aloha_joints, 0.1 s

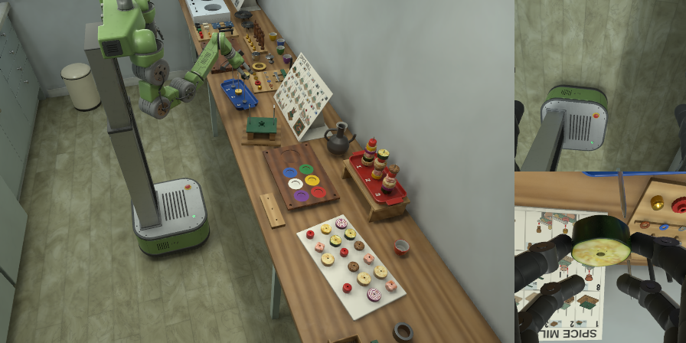R joints -38 -8 81 48 19 -109 -29, 559 93 1065, 56 8 -82, -15 99 0, 41, tips 18 -28 146, 18 29 147, -18 21 145, -18 -22 145. L joints 89 28 65 10 133 130 -130, 96 750 1008, 0 0 -100, 100 10 0, 126, tips 18 74 147, 18 -74 147, -18 -74 147, -18 74 147. Torso joints 740. Base. Camera 115 -1661 2141, 19 68 -71, 96 -27 0
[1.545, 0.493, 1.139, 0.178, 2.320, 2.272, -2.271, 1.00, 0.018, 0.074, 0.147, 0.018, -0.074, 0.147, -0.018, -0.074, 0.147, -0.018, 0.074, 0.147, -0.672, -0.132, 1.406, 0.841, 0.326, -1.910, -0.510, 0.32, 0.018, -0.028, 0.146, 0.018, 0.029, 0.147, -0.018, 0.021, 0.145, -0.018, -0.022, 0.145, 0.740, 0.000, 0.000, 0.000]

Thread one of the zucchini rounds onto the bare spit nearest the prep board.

[1.546, 0.489, 1.145, 0.178, 2.319, 2.275, -2.273, 1.00, 0.018, 0.074, 0.147, 0.018, -0.074, 0.147, -0.018, -0.074, 0.147, -0.018, 0.074, 0.147, -0.702, -0.102, 1.380, 0.820, 0.309, -1.885, -0.499, 0.21, 0.018, -0.023, 0.145, 0.018, 0.022, 0.145, -0.018, 0.021, 0.145, -0.018, -0.022, 0.145, 0.740, 0.000, 0.000, 0.000]
